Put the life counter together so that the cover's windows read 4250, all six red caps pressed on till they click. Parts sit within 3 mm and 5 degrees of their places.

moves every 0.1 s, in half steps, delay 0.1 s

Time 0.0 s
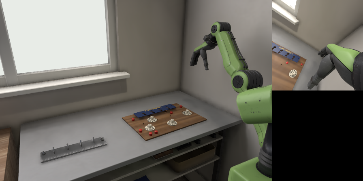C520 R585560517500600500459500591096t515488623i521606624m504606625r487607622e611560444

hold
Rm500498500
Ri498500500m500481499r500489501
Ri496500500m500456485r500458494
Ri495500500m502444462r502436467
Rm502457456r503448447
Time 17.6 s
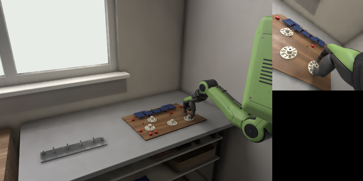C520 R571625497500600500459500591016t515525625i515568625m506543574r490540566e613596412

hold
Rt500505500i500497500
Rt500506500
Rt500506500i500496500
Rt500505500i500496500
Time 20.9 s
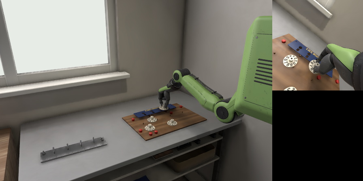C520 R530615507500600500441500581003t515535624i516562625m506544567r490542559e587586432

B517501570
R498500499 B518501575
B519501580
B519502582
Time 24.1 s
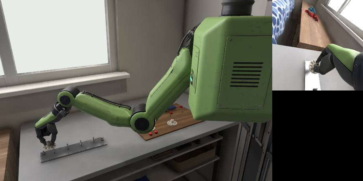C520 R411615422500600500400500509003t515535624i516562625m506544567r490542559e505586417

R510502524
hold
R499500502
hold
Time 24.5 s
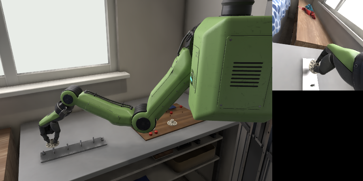C520 R412615425500600500401500512003t515535624i516562625m506544567r490542559e506587418

hold
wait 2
R501504498
R503508497
R503514499
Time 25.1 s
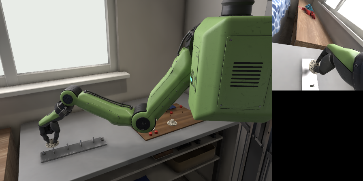C520 R412615425500600500401500512003t515535624i516562625m506544567r490542559e506587418

R500518500
R500522500
R501524498
R501516498t502505499
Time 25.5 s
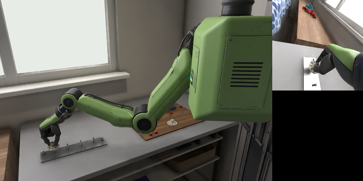C520 R412619425500600500401500512003t515534624i516561625m506544567r490542559e507588418

R502516501
hold
hold
R502506501
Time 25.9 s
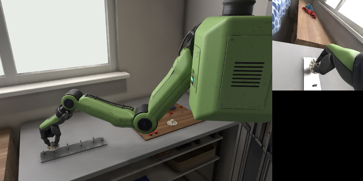C520 R412619425499600500401499512003t515534624i516561625m506544567r490542559e507588418

R502494501
R500484500
R500476500i500497499
hold
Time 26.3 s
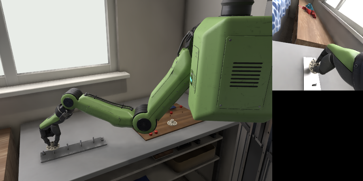C520 R412617425500600500401500511003t516534625i516561625m506544567r490542559e506587418

R500494500i500496499
R500498500t500504499
hold
hold
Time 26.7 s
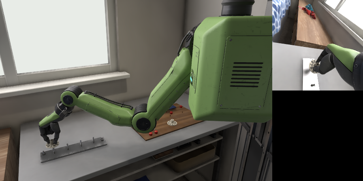C520 R412615425500600500401500512003t516535625i515562625m506544567r490542559e506587418

Rt499504498i501495498
hold
Rt499505498
hold
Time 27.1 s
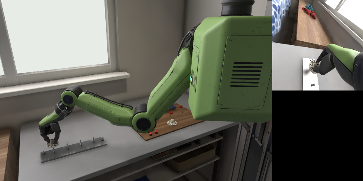C520 R412615425500600500401500512003t516534624i516561625m506544567r490542559e506587418

hold
R500504500499502502500
R498508499
R500514500
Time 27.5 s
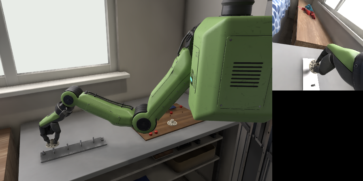C520 R412616425499600500401499512003t515535624i516561625m506544567r490542559e507588418

R500518500
R500524500
R500524500
R503518499
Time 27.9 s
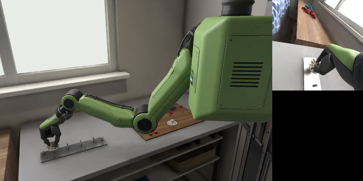C520 R412619425499600500401499512003t515534624i516561625m506544567r490542559e507588418

hold
hold
R502508501
R502498501
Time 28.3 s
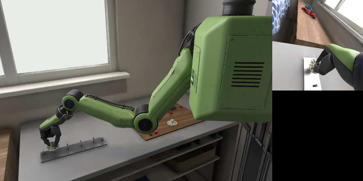C520 R412619425499600500401499512003t515535624i516561625m506544567r490542559e507588418

R500486500
R500478500
R500482500
hold
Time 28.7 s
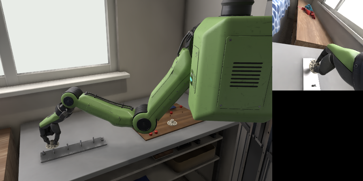C520 R412616425499600500401499512003t515535624i516561625m506544567r490542559e507588418

R500498500
hold
hold
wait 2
R500504500501498498500
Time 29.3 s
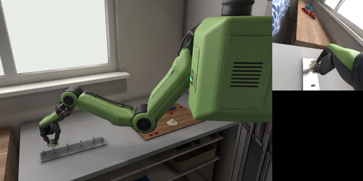C520 R412616425499600500401499512003t515535624i516561625m506544567r490542559e506587418

R501508498
R501514498
R503518499
R500522500
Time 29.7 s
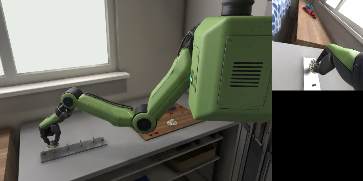C520 R412618425500600500401500511003t515535624i516561625m506544567r490542559e507588418

R500522500
R500516500
hold
hold
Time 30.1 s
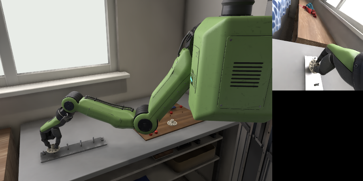C520 R412621425500600500401500511003t515535624i516561625m506544567r490542559e507588418

hold
R500510500
R500520500
R500524500
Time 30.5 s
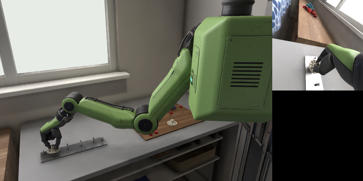C520 R412623425500600500401500511003t515535624i516561625m506544567r490542559e508588418

R500520500
R500514500
R500508500
R500504500
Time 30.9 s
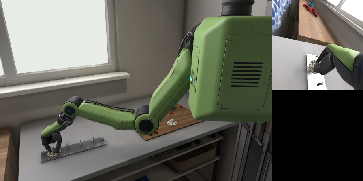C520 R412626425500600500401500511003t515535624i516561625m506544567r490542559e508589418

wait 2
Rt500503500i500498500
Rt500499500i500499500
Rt500498500i500501500
Rt500497500i500503500
Rt500496500i500504500
Rt500495500i500505500
Rt500495500i500505500
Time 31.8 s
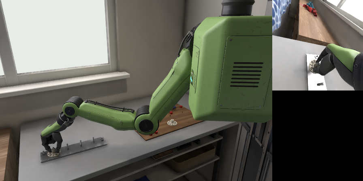C520 R412626425500600500401500511007t515532624i516564625m506544567r490542559e508589418

Rt500496500
Rt500496500
hold
R502500505
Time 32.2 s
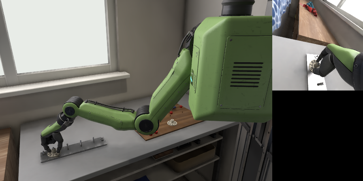C520 R412627425500600500401500511013t515528624i516567625m506544567r490542559e508589418

R507496514500504500500
R512496518500506500500i499502500m500500507r500498507
R517496516500506500500t500505500i500497500m500500505r500498505
R517498507m500500502r500499502
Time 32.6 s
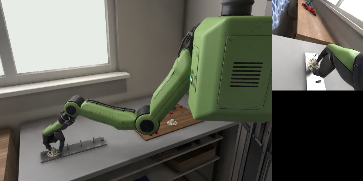C520 R414626427500600500401500514015t515526624i516569625m506543570r490541562e511590419

R510498496500500500500t500500501i500501500m500500503r500500502
R502500490500498500500t500496501i499502501m500500502
R497500492500496500500
R494500493t500497500m500500501
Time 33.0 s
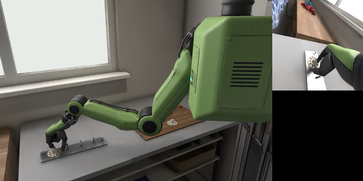C520 R416626427500600500401500514014t515527625i515569625m506543573r490540565e511591419

R492500492500498500500i500499500
R495500491500498500500
R495500491500498500500i500498500
R498500490500496500500i500498499
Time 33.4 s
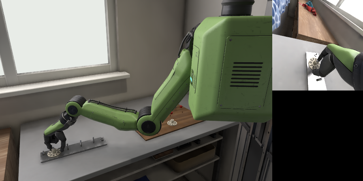C520 R415626425500600500401500512016t515525624i515570626m506543574r490540566e510590418

R499500491i500497499
R502500490
R504498491500498500500
R506498492500496500500
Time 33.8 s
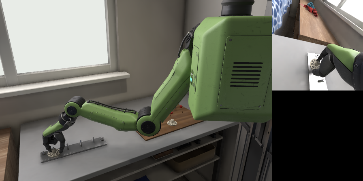C520 R414626424500600500401500511016t515525624i515570625m506543574r490540566e510590417

R508500492i501496499
R506500492500498500500
R499500491500496500500i501495499
R492500494500498500500
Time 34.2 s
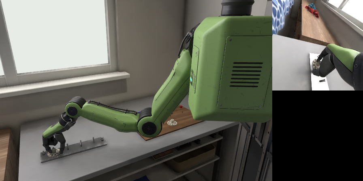C520 R415626422500600500400500508015t515525624i515569625m506543574r490540566e511591416

R485500505500502500500i500498500
R483500515500504500500i500501501
R486500522500506500500i499502501
R492500518500506500500
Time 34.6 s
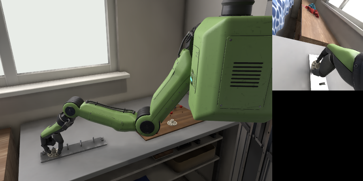C520 R413626423500600500400500509014t515525624i516566625m506543574r490540566e509589417

R496498509
hold
hold
Rt500504500i500495500
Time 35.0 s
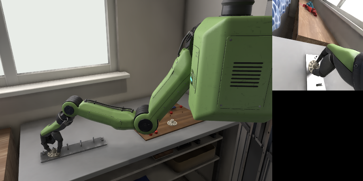C520 R412626425500600500401500512015t515525624i515568626m506543574r490540566e508588418

Rt500505500i500494500
Rt500505500i501494500
Rt500505500i501494500
Rt500504500i501494500
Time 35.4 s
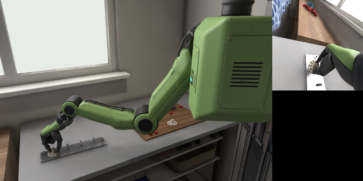C520 R412626425500600500401500512008t515530624i516562626m506543574r490540566e508588418

Rt500504500i501494500
Rt500502499i500496499
Rt501506498i501493497m500500498r500500498
R500500500500502500500m500500497r500500497
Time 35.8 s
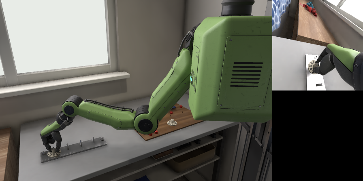C520 R412626425500600500401500512005t515531625i516559626m506543574r490540566e508588418

R499500502493510501500t500508498i501493498m500500497
R501500503488520503500m500500497r500500497
R503500503483526504500t500506499i500494499m500500497r500500497
R503500503481530505500t501505499m500500497r500501498
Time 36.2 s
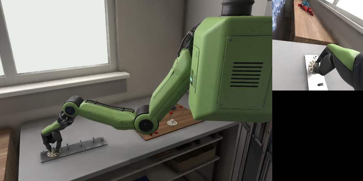C520 R412626425498600492403500524004t514532624i516559626m507544570r490540561e509589419

R502500505480532507500
R503502503479532508500
R503502503478530510500i501495498
R503500503480528511500
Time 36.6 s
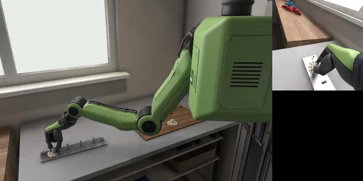C520 R412626425490597480410500543004t515532624i516558626m507544568r490541561e511590419

R504502502483522508500
R502502501489516506500
R500500500494508504500
hold
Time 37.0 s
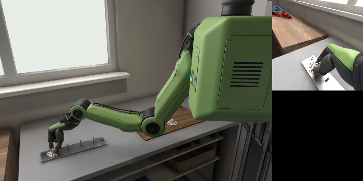C520 R412626426481594471417500555004t515532624i516558626m507544568r490541561e515592420

hold
hold
hold
R500500500494506504500
R502500501490514509500
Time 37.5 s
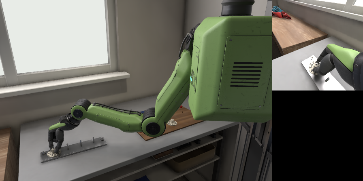C520 R412626426480594471417500556004t515532624i516558626m507544568r490541561e515592420

R504500502488514508500
R502502501491512507500t502507499
hold
R500500500r500500499
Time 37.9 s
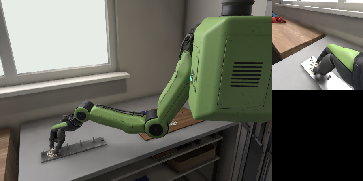C520 R412626426472590466423500564004t515532625i516558626m507544568r490541561e518594420

Rt502507498i501494498
hold
Rm500500499
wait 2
Rt501504499i500497499
Rt500501500i500500501m500500501
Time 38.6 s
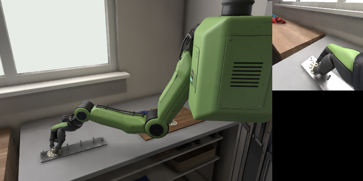C520 R412626426472590466423500564004t515532625i516558625m507544567r490541560e518594420

Rt500498500i500502500
Rt500497500i500503500
Rt500496500i499504499
Rt500493500i499508500m500500501r500500502
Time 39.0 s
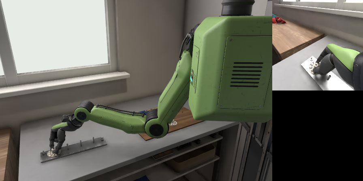C520 R412626426472590466423500563007t515530625i516560626m507544568r490541560e518594420

Rt500496500m500500502r500499504
Ri500505500r500499505
Rm500500502
Rm500500502r500500502
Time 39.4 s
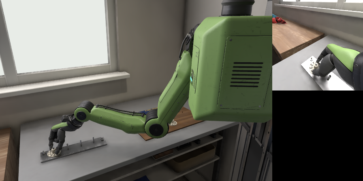C520 R412626426472590466423500563016t515525625i515568626m507544570r490540564e518594420

Rm500500502r500500501
Rm500500502r500500501
R500484500m499500502
R500452500503496497500m499500502
R512436512509494493500
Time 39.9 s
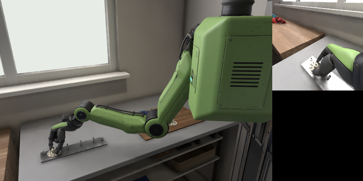C520 R412624426473590466423500563016t515525625i515569625m506543573r490540566e517594420

R536442533516492487500m500500501
R561462552520494484500
R576484562520496483500
R580500567520500483500
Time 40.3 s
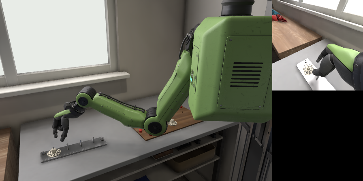C520 R419614432480595475420500560016t515525625i515569626m506543574r490540566e518594424

R581504569522500483500
R580504568522500483500
R578504568520502483500
R566502559517504485500
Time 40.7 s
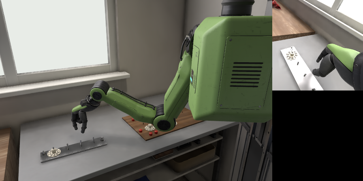C520 R439614449493599492420500560016t515525625i515569626m506543574r490540566e531595438

R548502544513502490500
R530502528509502493500
R514500513
hold
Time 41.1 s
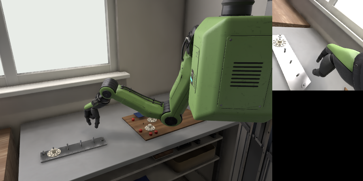C520 R448614457500600500421500561016t515525625i515569626m506543574r490540566e537595444

hold
hold
B496500497
B486500489
R503500499500500500500 B471501477
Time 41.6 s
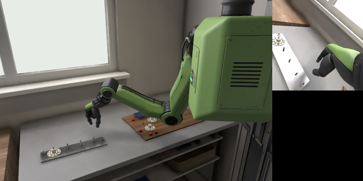C520 R450615458500600500421500562016t515525625i515569626m506543574r490540566e540595444

B457501466
B447502459
R504496500 B442502454
B441503453
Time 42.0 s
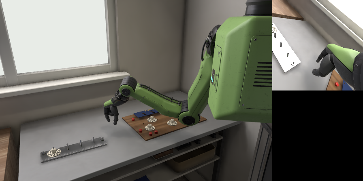C520 R479615467500600500428500570016t515525625i515569626m506543574r490540566e569595443

B445502457
B454502465
B466501474
B481500486
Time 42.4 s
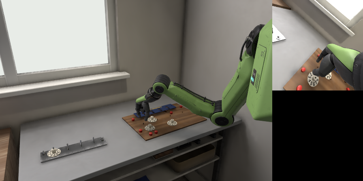C520 R513614473500600500437500578016t515525625i515569626m506543574r490540566e597595439

R493502501
hold
R496502500
hold
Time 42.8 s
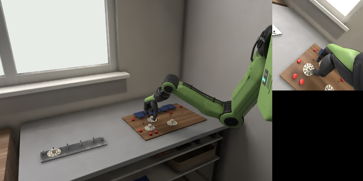C520 R516615474500600500438500579016t515525625i515569626m506543574r490540566e598595439

hold
hold
hold
hold
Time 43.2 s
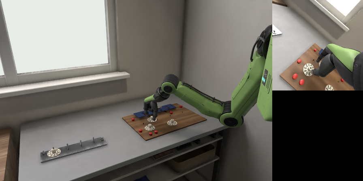C520 R516614474500600500438500579016t515525625i515569626m506543574r490540566e598595439

hold
hold
R498516499500498500500
R496532498500494500500
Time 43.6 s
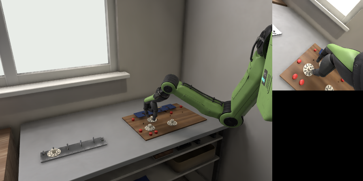C520 R516615474500600500438500578016t515525625i515569626m506543574r490540566e599595439

R495542496500494500500
R497544497500494500500
R499538497500494500500
R498526499
